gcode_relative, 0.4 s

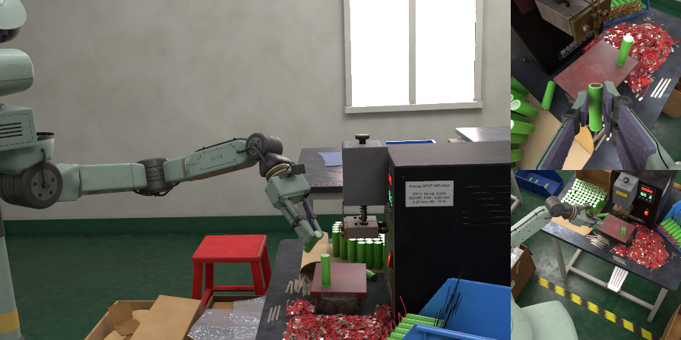R 688 -429 116, -7 -72 -69, -99 11 -1, 17. Camera -159 -1353 529, 59 78 -21, 79 -61 -6

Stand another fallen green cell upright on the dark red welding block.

G91 G1 X-19.1 Y-22.6 Z3.8 A-15.4 B1.4 C1.5 S0.0
